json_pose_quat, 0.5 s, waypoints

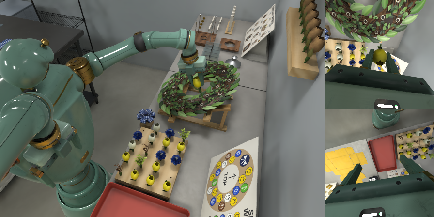R 307 -164 432, 0 0 -100, 0 100 0, 110. L 547 396 325, 33 0 -94, 94 1 33, 33. Base. Camera 662 -338 971, -24 62 -75, 94 35 -1
{"right": {"position": [0.307, -0.164, 0.432], "rotation": [0.000, 0.000, -1.000, 0.000], "gripper": 0.110}, "left": {"position": [0.547, 0.396, 0.325], "rotation": [0.118, 0.695, 0.699, 0.119], "gripper": 0.033}, "base": [0.000, 0.000, 0.000]}

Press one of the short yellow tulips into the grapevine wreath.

{"right": {"position": [0.308, -0.165, 0.432]}, "left": {"position": [0.566, 0.543, 0.320], "rotation": [0.147, 0.688, 0.695, 0.149], "gripper": 0.028}}
